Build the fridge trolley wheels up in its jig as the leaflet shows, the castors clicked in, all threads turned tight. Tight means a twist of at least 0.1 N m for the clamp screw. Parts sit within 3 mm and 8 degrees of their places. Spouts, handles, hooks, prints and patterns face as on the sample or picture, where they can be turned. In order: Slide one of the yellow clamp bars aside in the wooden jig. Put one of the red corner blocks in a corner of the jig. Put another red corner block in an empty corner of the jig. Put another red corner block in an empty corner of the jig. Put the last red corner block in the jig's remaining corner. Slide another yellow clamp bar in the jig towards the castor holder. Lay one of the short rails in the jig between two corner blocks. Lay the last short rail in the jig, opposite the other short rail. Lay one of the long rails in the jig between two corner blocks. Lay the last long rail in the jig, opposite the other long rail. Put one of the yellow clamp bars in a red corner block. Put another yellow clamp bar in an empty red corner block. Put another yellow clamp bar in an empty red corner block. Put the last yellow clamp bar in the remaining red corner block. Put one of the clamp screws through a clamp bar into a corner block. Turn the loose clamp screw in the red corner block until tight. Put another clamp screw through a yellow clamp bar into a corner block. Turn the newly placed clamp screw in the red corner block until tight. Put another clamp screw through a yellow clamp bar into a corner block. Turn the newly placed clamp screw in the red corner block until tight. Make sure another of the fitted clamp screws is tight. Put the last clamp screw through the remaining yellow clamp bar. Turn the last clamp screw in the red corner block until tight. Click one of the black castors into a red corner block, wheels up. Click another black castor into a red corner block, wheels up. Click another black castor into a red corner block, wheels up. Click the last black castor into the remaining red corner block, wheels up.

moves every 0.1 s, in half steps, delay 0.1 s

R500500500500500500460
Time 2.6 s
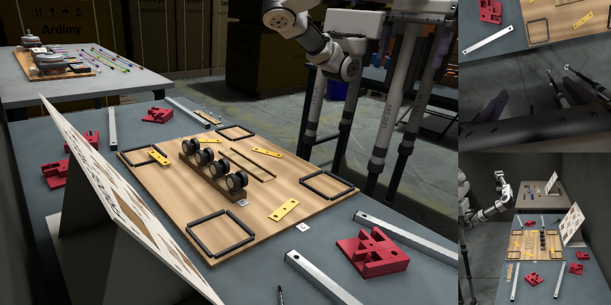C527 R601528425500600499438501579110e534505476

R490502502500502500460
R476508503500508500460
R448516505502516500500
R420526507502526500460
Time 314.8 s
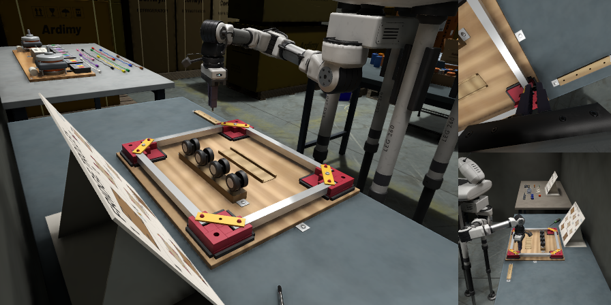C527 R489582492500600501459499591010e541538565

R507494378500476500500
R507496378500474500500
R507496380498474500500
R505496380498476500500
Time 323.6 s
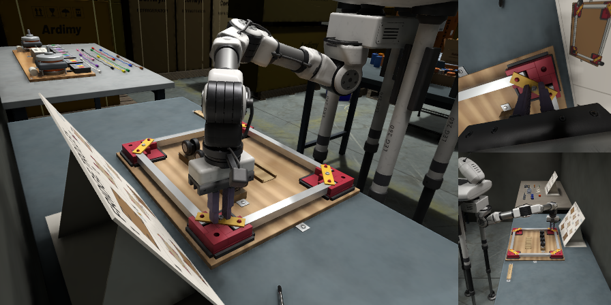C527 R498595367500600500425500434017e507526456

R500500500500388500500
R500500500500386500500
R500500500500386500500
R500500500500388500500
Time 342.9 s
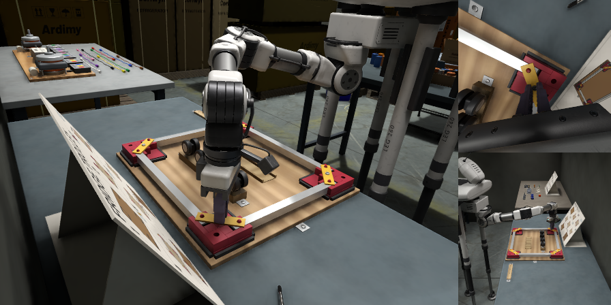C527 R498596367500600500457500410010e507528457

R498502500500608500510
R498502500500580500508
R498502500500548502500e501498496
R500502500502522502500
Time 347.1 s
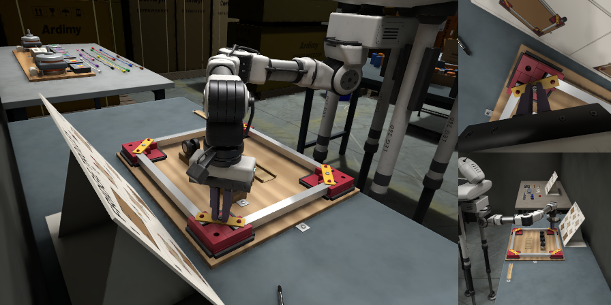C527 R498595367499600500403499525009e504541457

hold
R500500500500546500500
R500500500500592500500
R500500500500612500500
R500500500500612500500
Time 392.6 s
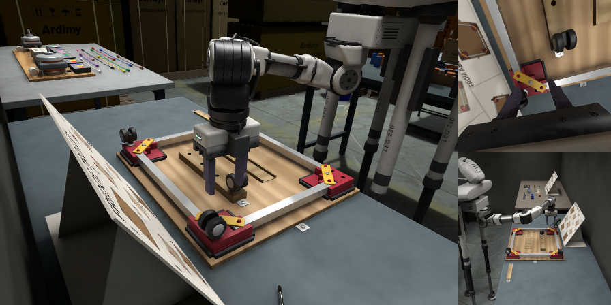C527 R500581373499600500592501539054e503535464

R506502529500590500500e493498532
R506500527500590500500
R506500527500592500500
R506500527500592500500
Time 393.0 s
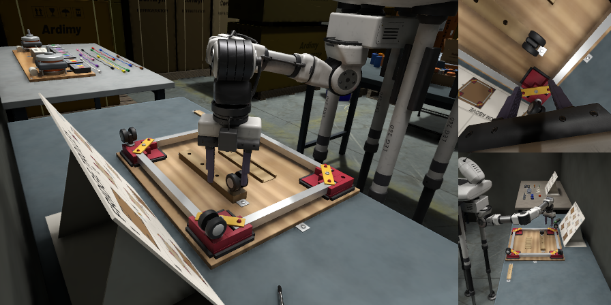C527 R501581379499600500596501474054e501533470

R506500529500592500500
R508500527500590500500
R506500527500590500500
R506500527500592500500
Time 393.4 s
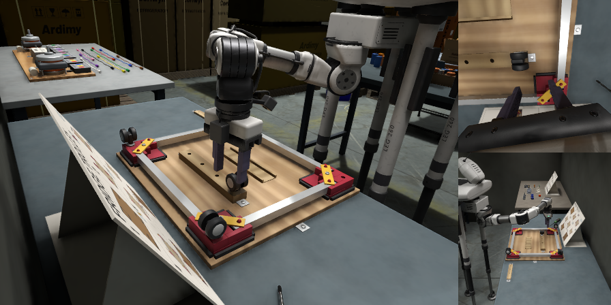C527 R502581385499600500559500419054e501530476

R506500527500592500500e500488529
R506500527500590500500
R506502529500590498500
R506500529500592500500
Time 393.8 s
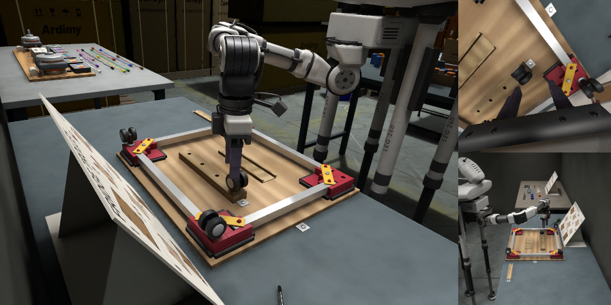C527 R503581391499600500496500400054e501526483

R506500527500592500500
R507500525502588500500
R505500525502580500500
R504500520500562500500
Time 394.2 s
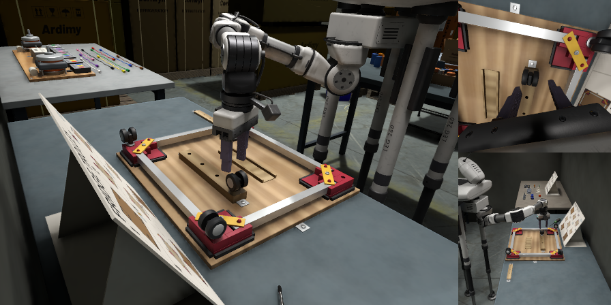C527 R505581397499600500436500423054e503521488

R502500512500540500500
R501500506500520498500e499502506
hold
R500500500500500500500
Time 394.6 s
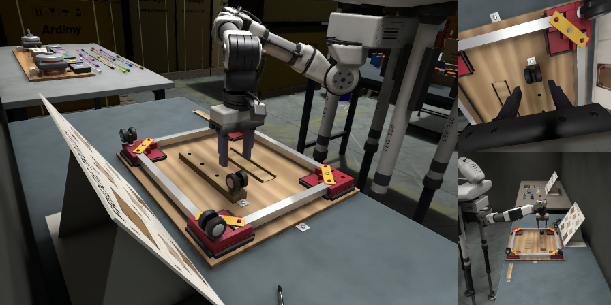C527 R505581399500600500418500442054e503520490

hold
hold
R500514500
R500528498
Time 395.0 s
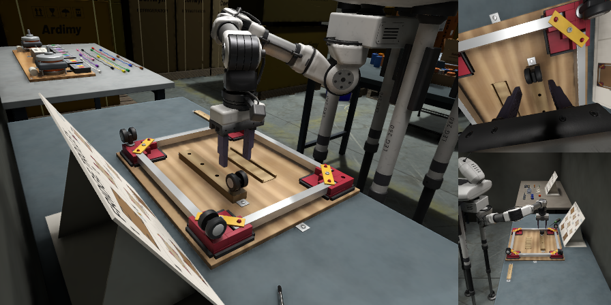C527 R505582399499600500418500442054e503520490

R502536498
R502540500
R500538500
R498536500
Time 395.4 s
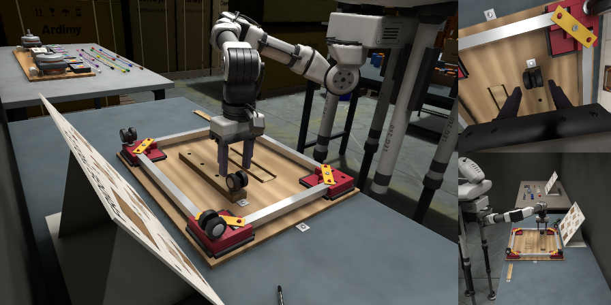C527 R505590399499600500419500442054e502524489

R500534500
R500528500
R500516500
hold
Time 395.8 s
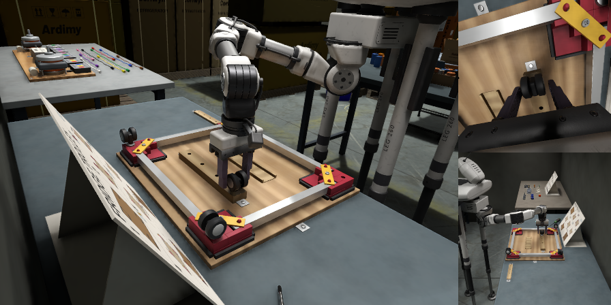C527 R505596399499600500419500442054e501526489

hold
R500500500500500500460
R500500500500500500460
R500500500500500500460
R500500500500500500460
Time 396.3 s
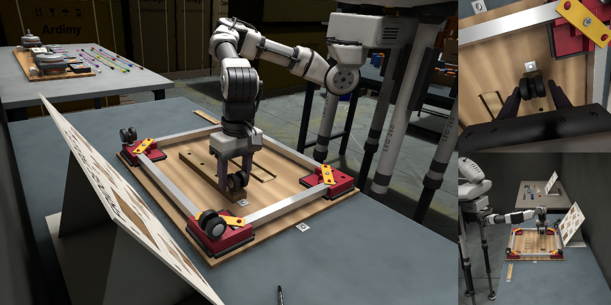C527 R505596399499600500419500442043e501526489

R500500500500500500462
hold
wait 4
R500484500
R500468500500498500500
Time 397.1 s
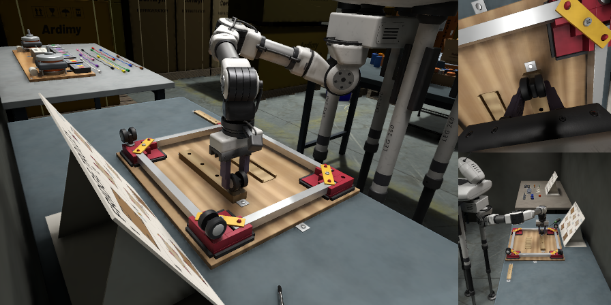C527 R505596399499600500419500442037e501526489

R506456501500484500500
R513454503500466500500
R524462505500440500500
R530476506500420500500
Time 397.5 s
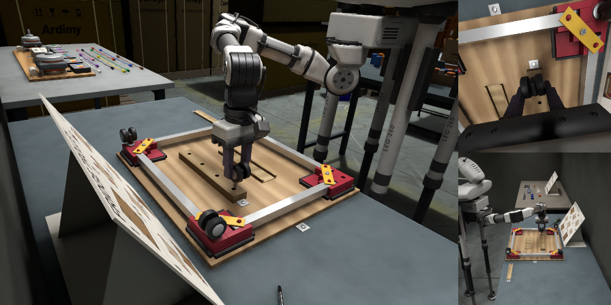C527 R507587399499600500430499429038e502522490

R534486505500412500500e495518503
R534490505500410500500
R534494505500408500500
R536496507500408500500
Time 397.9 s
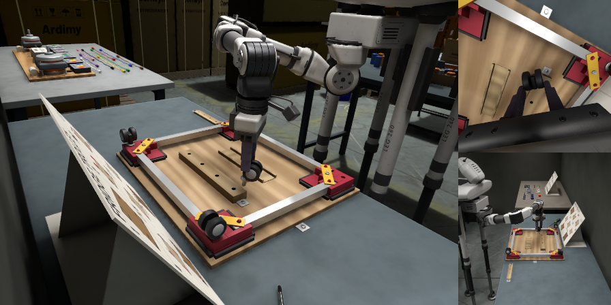C527 R514584401499600500488500401037e501526491

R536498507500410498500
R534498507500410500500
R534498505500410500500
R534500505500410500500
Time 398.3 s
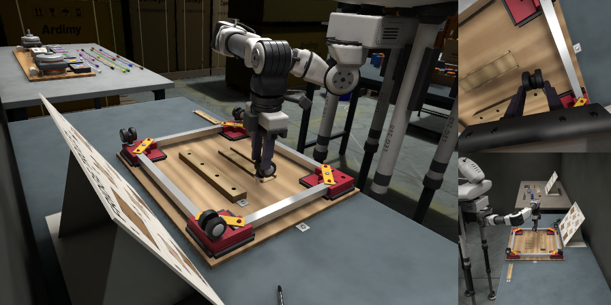C527 R522584402499600499552500415037e500529490

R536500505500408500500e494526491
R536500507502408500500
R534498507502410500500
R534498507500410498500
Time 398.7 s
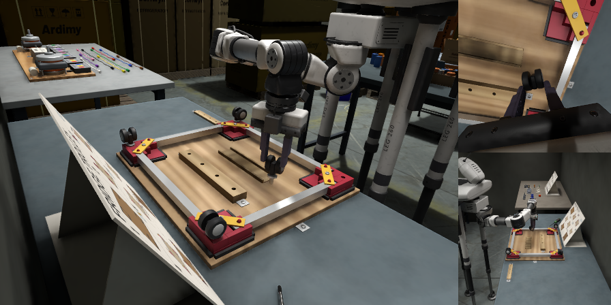C527 R529584403499600500594501466037e499534488

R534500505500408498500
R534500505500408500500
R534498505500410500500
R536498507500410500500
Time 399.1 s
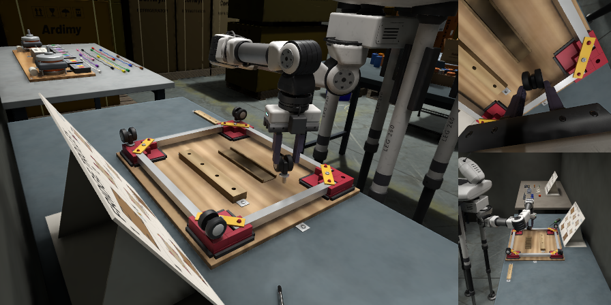C527 R537583405499600500595501532037e499538486

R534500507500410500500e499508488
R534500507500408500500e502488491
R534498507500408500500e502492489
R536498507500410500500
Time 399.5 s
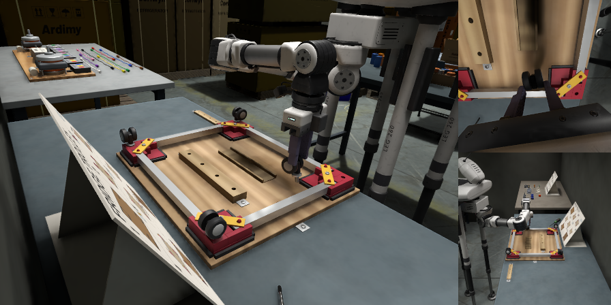C527 R544583406499600499554501584037e499537483

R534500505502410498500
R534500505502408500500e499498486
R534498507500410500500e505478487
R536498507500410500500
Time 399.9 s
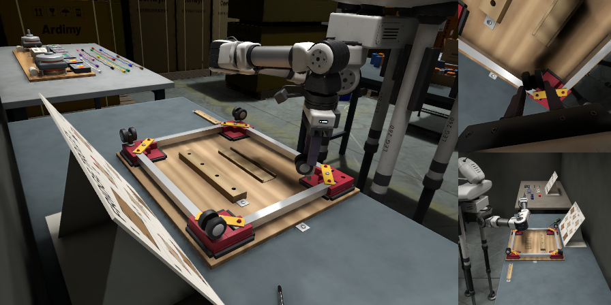C527 R551583407499600500490500599037e499537480

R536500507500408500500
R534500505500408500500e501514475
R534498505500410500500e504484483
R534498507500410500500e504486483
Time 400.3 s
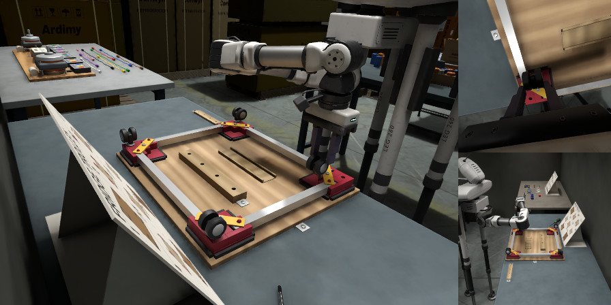C527 R559583409499600499430500572037e500537475

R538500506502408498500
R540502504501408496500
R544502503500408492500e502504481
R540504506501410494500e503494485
